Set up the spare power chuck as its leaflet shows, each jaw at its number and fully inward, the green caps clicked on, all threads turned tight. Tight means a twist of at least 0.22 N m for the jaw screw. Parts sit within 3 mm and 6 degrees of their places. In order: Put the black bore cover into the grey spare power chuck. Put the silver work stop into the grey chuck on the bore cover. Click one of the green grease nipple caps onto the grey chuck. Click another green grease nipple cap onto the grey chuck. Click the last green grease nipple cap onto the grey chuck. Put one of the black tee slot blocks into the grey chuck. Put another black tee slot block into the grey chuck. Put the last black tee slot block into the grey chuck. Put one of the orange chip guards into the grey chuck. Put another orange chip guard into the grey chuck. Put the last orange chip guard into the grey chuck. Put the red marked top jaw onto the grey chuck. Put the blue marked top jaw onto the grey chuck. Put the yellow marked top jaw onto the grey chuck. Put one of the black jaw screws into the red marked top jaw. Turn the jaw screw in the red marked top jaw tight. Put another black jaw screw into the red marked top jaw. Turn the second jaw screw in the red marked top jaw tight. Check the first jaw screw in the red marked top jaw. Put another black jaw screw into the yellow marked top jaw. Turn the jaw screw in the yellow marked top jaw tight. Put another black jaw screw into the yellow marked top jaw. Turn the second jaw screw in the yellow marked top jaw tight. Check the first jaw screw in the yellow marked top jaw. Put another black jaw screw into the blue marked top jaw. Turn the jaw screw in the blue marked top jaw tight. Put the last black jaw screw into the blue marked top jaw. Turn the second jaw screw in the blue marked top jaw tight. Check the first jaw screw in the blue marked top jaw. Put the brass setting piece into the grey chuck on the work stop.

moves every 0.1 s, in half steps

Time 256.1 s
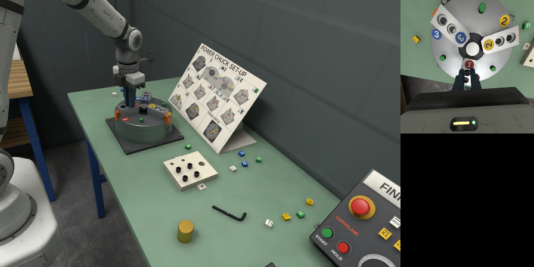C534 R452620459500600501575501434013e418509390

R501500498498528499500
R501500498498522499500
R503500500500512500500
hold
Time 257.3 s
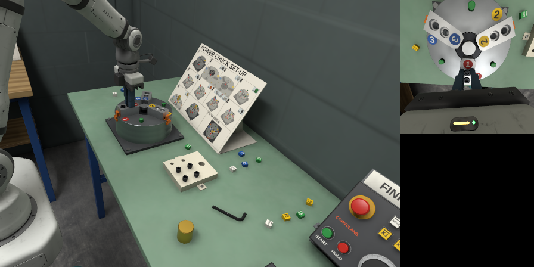C534 R452620459500600500566500425014e418509390

hold
hold
hold
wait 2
R504472495500494500507
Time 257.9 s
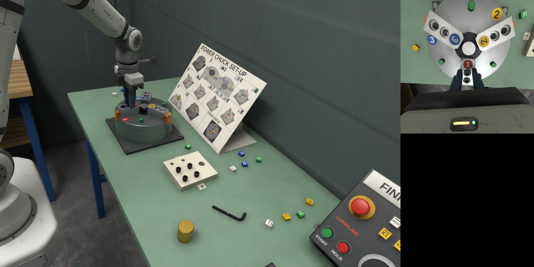C534 R452620459500600500566500425022e418509390

R514450485500482500500
R538458458500464500500
R563482433500444500500
R577502418500428500500
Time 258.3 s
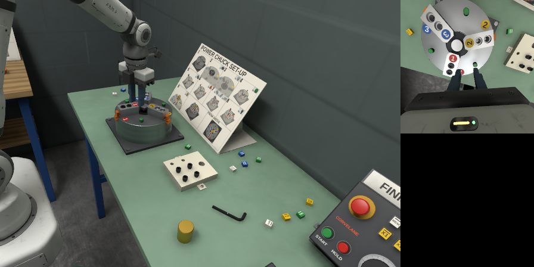C534 R462613448499600500587501450029e418506383

R579512415498416499500
R578516414500408497500
R581516413500404497500
R580516410498404499500
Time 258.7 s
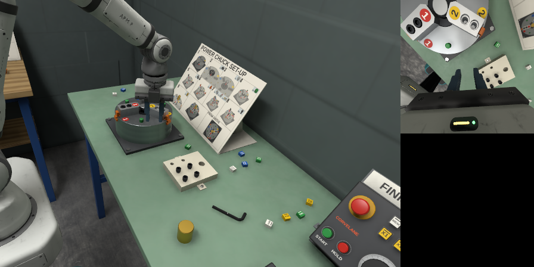C534 R479616429500600501599500517029e423506376

R581518413498404499500
R579522415498408499500
R575528417498414499500
R563552433498426499500
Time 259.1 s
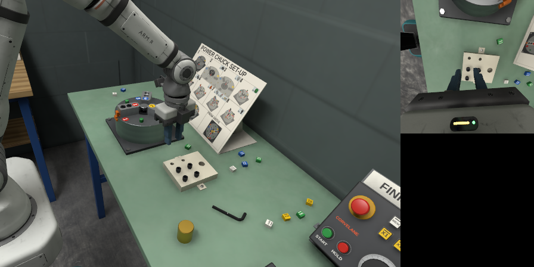C534 R496621411499600500568500574029e431507372

R545574452498440499500
R524572476498460499500
R509554492500478497500
R501530498
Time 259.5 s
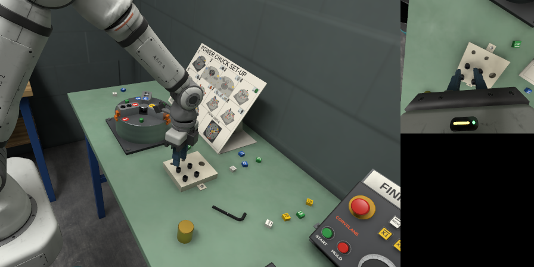C534 R500635406500600500546500589029e441512374

hold
R499500502500500500500
hold
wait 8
R500502500
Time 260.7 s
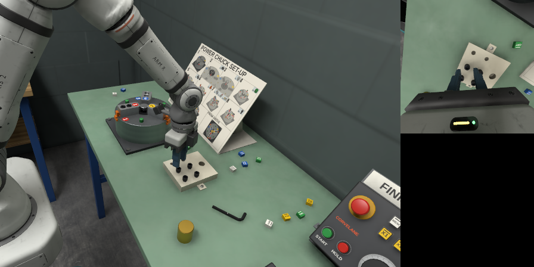C534 R500635407500600500546500589029e441512375

hold
hold
hold
R498516499
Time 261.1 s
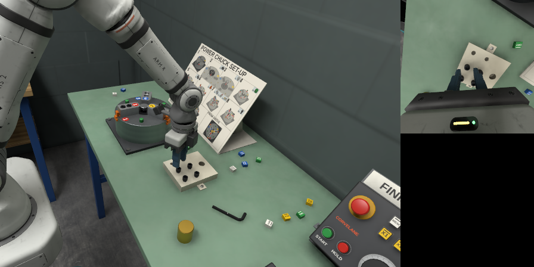C534 R500636407500600500546500589029e442512375

R500534497
R501536498
R500528500
R498516499
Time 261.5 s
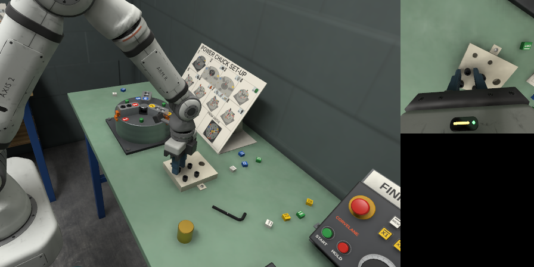C534 R500643406500600500546500589029e445515377

R500504500
hold
hold
R500500500500500500471
hold
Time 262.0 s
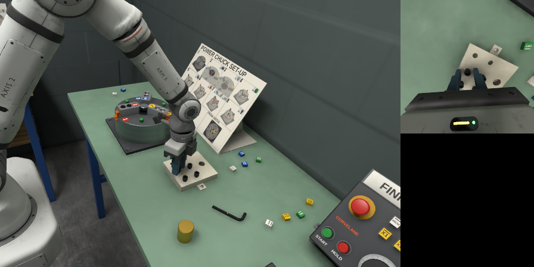C534 R500643406500600500546500589027e446515377

hold
hold
hold
hold
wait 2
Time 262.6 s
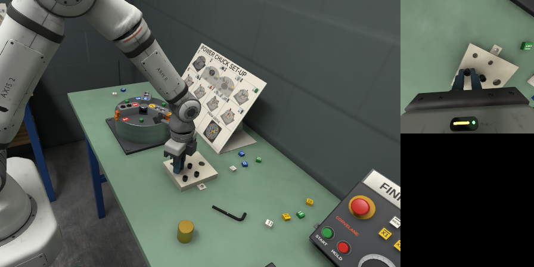C534 R500643406500600500546500589015e446515377

R500474500
R499446502500496500500
R493420512500484500500
R487412530500470500500
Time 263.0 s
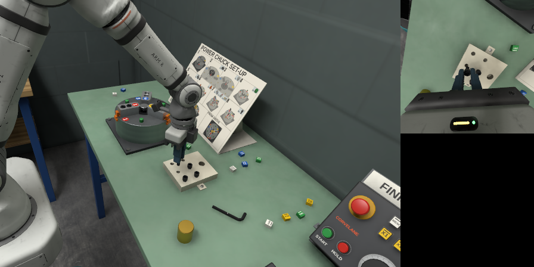C534 R499630408500600500539500592015e440511374

R475420554500460500500
R466436575500452500500
R461448589499446502500
R460456593500442503500
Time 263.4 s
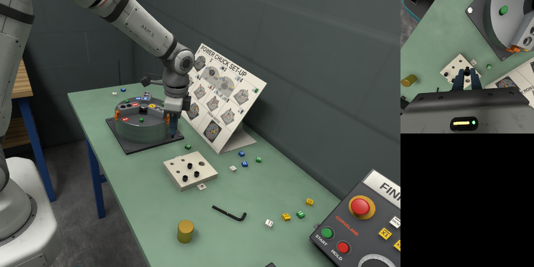C534 R492617425500600499502501600015e431508376

R459460595502440501500
R457460594502440501500
R457460594500444500500
R460464593500448500500
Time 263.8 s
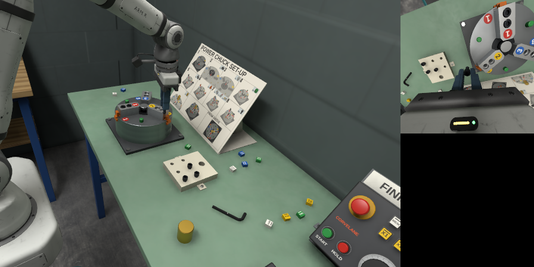C534 R483608446500600499459501591015e428509383

R461476589502454501500
R465494577502462501500
R479518547502476501500
R492534519500488500500
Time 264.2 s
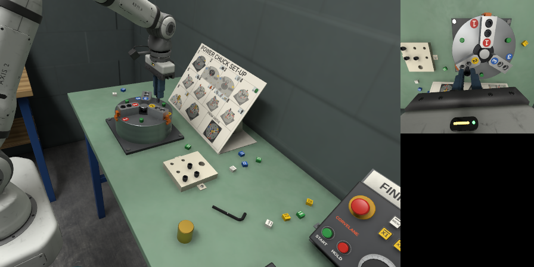C534 R477609459500600499438500579015e427512391

R499524504501494498500
R500508500
hold
hold
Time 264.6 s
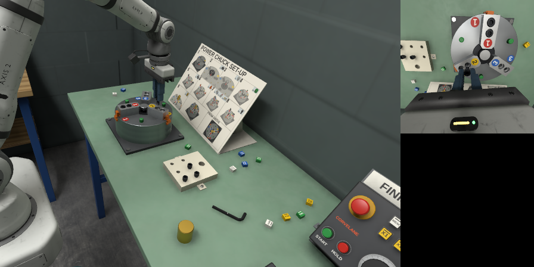C534 R477611459501600500437500577015e427513392

hold
hold
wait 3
R497516500
R497528500499500502500
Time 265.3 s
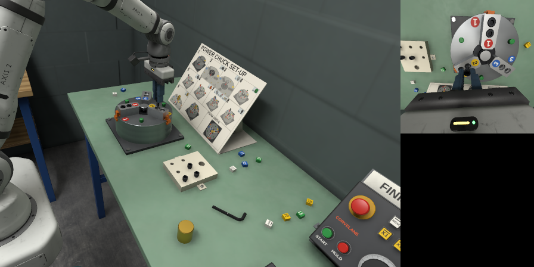C534 R477613459500600500437500577015e428513392

R499522502
hold
hold
hold
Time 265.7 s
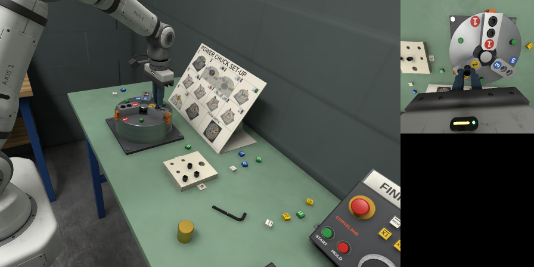C534 R477615460500600499437500577015e429514393

hold
R500504500
R500508500
R500510500
R500508500
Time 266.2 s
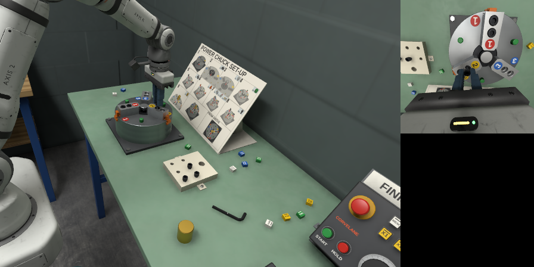C534 R477617460500600499437500577015e429514394

R500508500
R500508500
R500510500
R498510499
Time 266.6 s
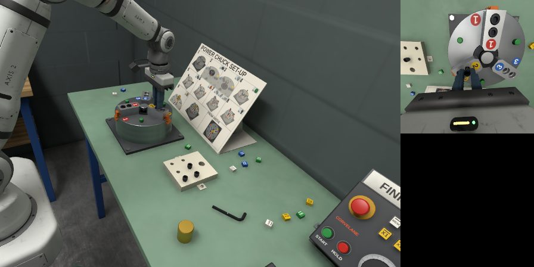C534 R477619460500600499437500577015e429515394

R498508499
R500508500
hold
R500500500
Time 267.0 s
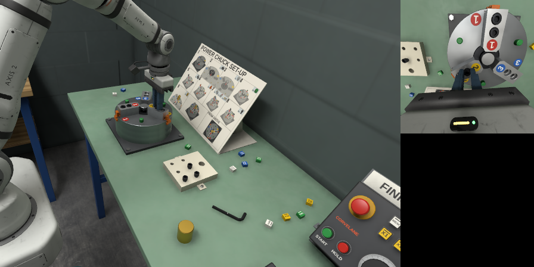C534 R477620460500600499437500577015e430515395

hold
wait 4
R500500500500508500500
R498500499503550500500
R497502498503594500500
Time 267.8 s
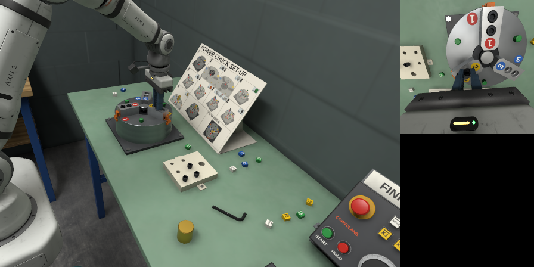C534 R477620460500600500450500586015e429515394

R496502499500614500500
R497502500499618502500
R499502502500618503500
R500502500502618501500
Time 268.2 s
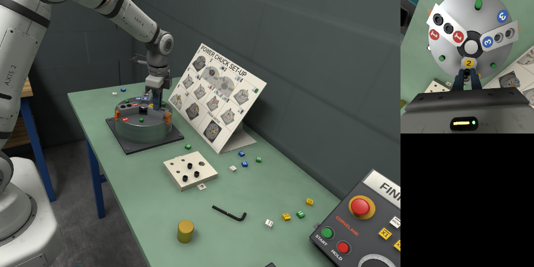C534 R476620459500600500534500594015e429515394

R499502502500618500500
R499502502500618500500
R499502502500620500500
R500502500502620501500
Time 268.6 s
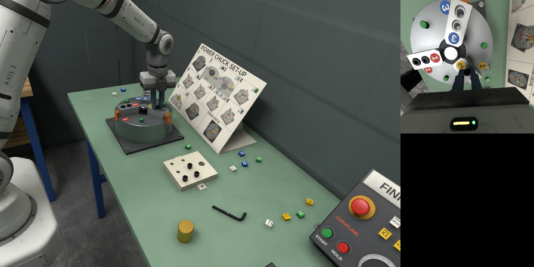C534 R476620459500600500595500533015e429515395

R500502500502618501500
R500502500500618500500
R500502500500618500500
R499502502500618500500
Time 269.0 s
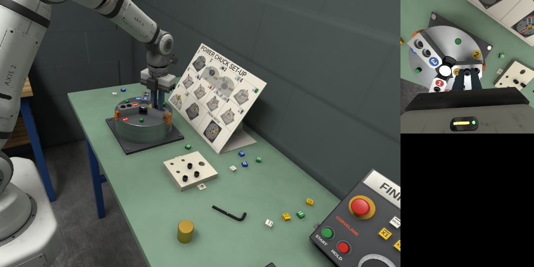C534 R476620459500600500585500447015e429515394

R500502500500620500500
R500502500500620500500
R500502500500618500500
R500502500500618500500
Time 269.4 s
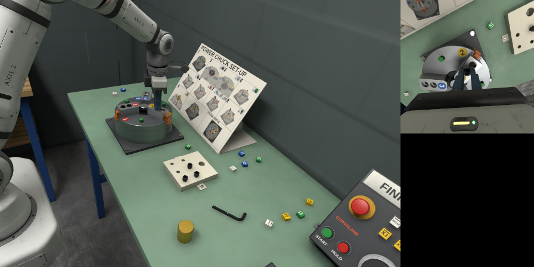C534 R476620459500600500512500401015e429515395

R500502500500618500500
R500502500500620500500
R500502500500620500500
R500502500500618500500
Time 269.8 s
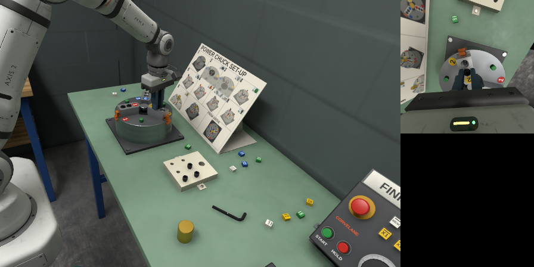C534 R476620459500600500430500428015e429515395

R498502499500618500500
R498502499500614500500
R500502500500586500500
R500502500500556500500
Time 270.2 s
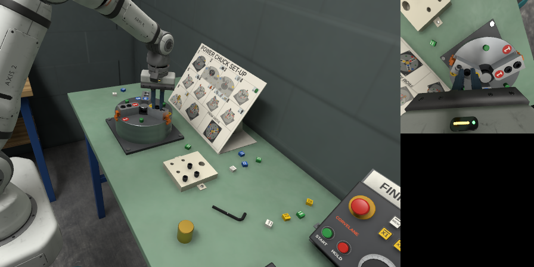C534 R476620460500600500400500499015e429515395

R500502500500542500500
R500502500500540500500
R498502499500540500500
R498502499500538500500
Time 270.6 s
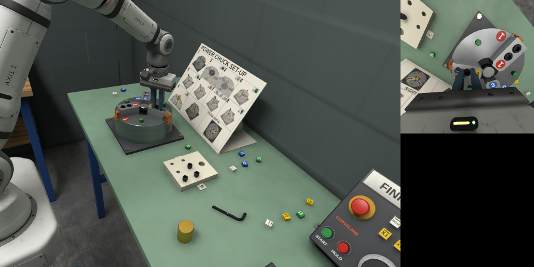C534 R476620460500600500404500530015e429515395

R500502500500522500500
hold
hold
R500500500500500500500
hold
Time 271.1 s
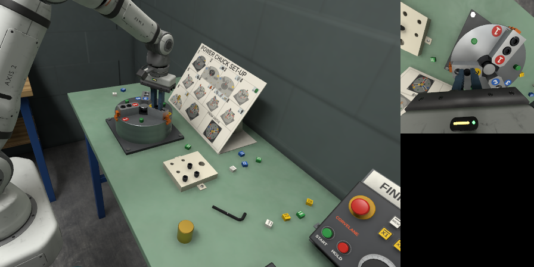C534 R476620459500600500408500539015e429515395

hold
hold
R500500500500498500510
R500500500500500500506
R500500500500500500500
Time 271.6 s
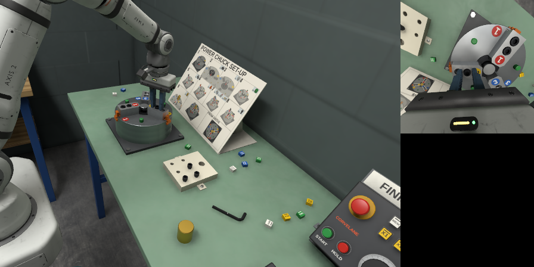C534 R476620459500600500408500539021e429515395

hold
R500500500
R500494500
R500488497500496500500
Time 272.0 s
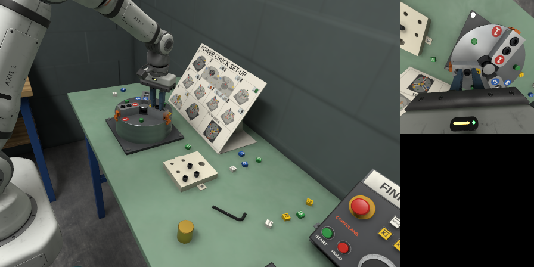C534 R476619459500600500408500539021e429515394

R500488497500460500500
R501494498500414500500
R500500500500388500500
R500502500500382500500
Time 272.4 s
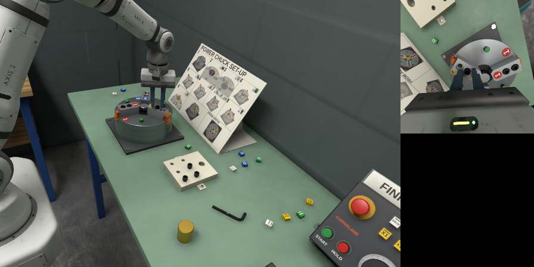C534 R476619459500600500403500475021e429514394

R500500500500380500500
R500498500500380500479
R500500500500380500500
R500500500500380500500
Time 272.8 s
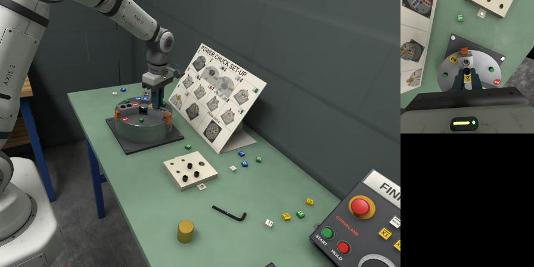C534 R476618459500600500459500409011e429514394

R500500500498380499500
R500500500498382499500
R498500499500382500500
R500500497500380500500
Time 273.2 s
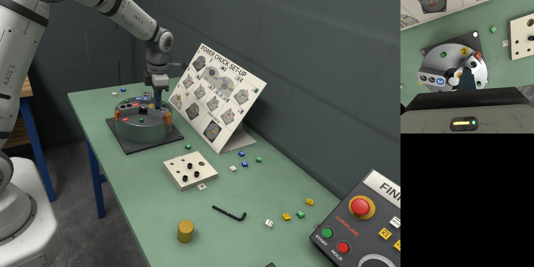C534 R476618459500600500546500411000e429514394

R501500498500380500500
R502500501500380500500
R500500500500380500500
R500500500498382499500
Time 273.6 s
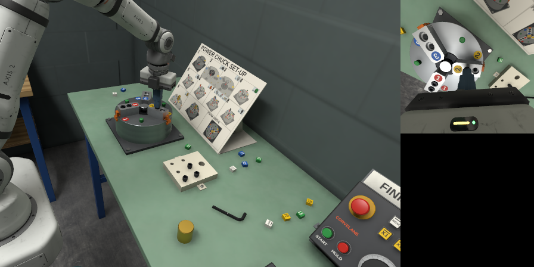C534 R476618459500600500598500481000e429514394

R500500500498382499500
R499500502500380500500
R500500500500380500500
R500500500500380500500
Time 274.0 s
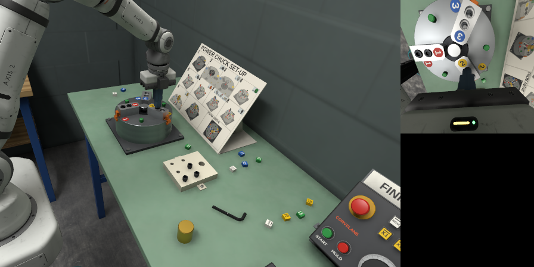C534 R476618459500600500576500565000e429514394

R500500500500380500500
R500500500500382500500
R500500500500382500500
R500500500501380498500
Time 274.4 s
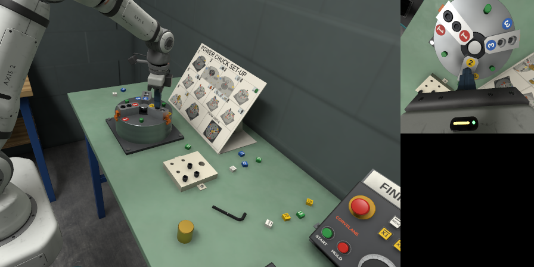C534 R476618459499600500497500600000e429514394

R498500499501380498500
R498500499500384500500
R500508500500420500500
R502516501500470500500
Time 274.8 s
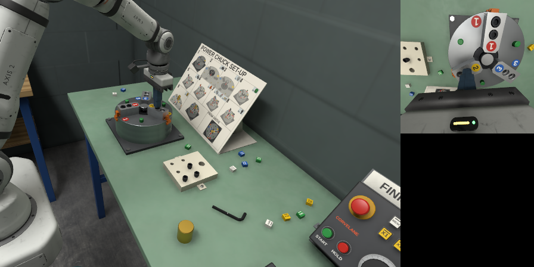C534 R476618459500600500434499575000e429514394

R502520501500532500500
R502520501500582500500
R502520501499606502500
R503520500499612502500
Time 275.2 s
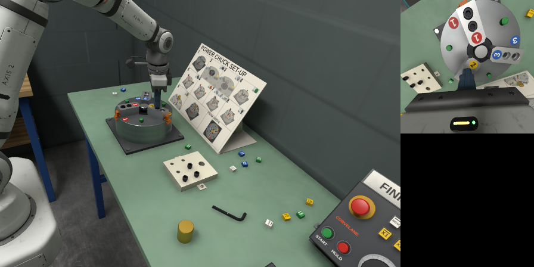C534 R476619459500600501487499599000e429514394

R503520500499614502500
R504520498500614500500
R502520497500614500500
R502520497499614502500
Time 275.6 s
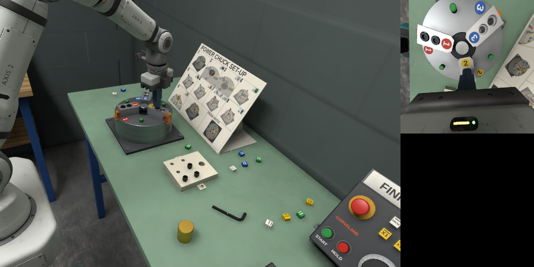C534 R476619460501600502565498576000e429514394

R504520495498614503500
R504520495499614502500
R502520494499614502500
R502520494499614502500
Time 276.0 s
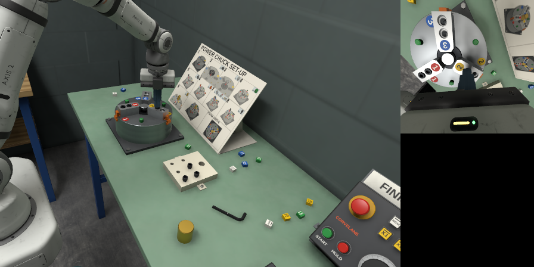C534 R476619460501600502600499503000e429514394

R502520494498614503500
R502520494498614503500
R499520494498614503500
R499520494499614502500
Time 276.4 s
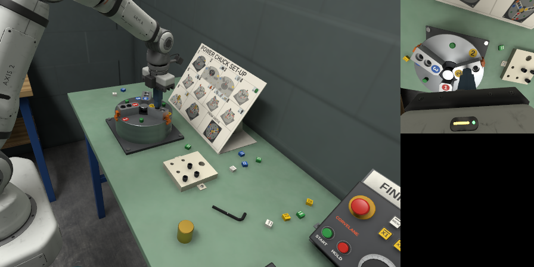C534 R477619460501600501569501428000e429514394

R499520494499614502500
R498520496498614503500
R497520495498614503500
R497520495498614503500
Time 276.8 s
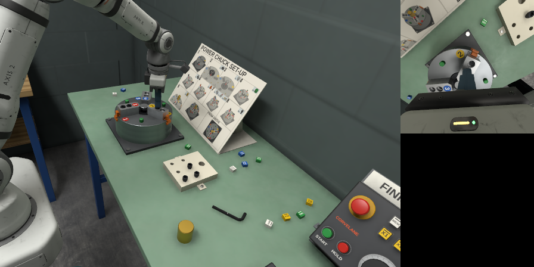C534 R477619459501600501493501400000e429514394

R495520496499612502500
R497520498499612502500
R495520496498614503500
R495520496499614504500
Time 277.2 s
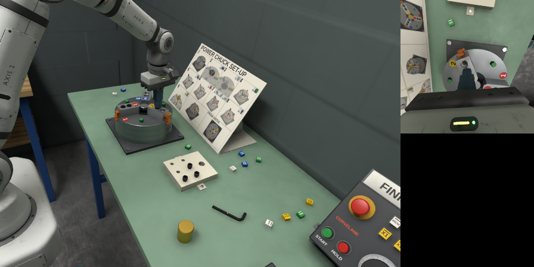C534 R477619459501600500421501438000e429514394

R496520499500614503500
R496520499499614502500
R497520500498614503500
R497520500500610503500
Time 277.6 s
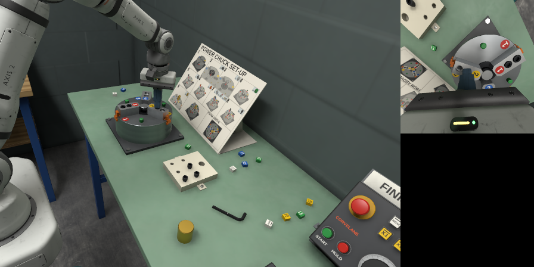C534 R477619459500600500401500516000e429515394

R497520500499576502500
R499520502499532502500
hold
hold
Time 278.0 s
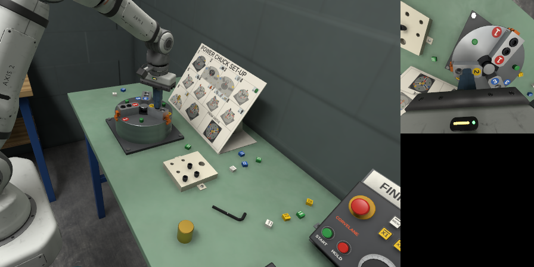C534 R476619459500600500408500539000e429514394

R499510502
R499500502499494502500
R499498502500456500500
R500498500500414500500
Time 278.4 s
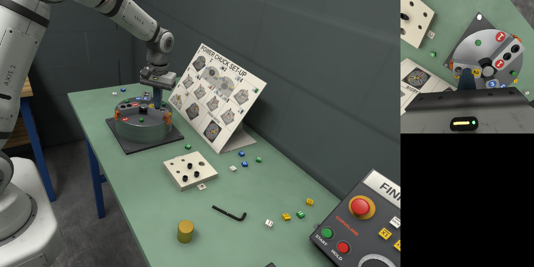C534 R476619459500600500401500516000e429514394

R500498497500394500500
R500500500500390500500
R500500500500390500500
R500500500500388500500
